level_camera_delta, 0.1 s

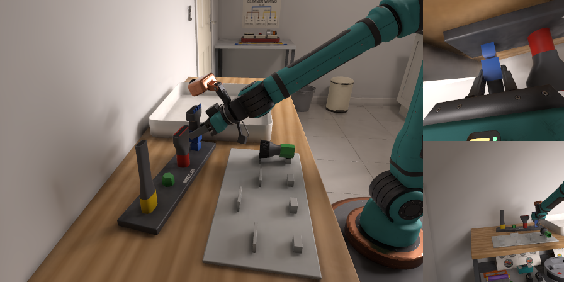R -55 383 810, -79 56 26, -31 0 -95, 33. Camera 460, -1 46 89, 100 1 0

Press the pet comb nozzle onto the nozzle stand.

R501514500499500500467
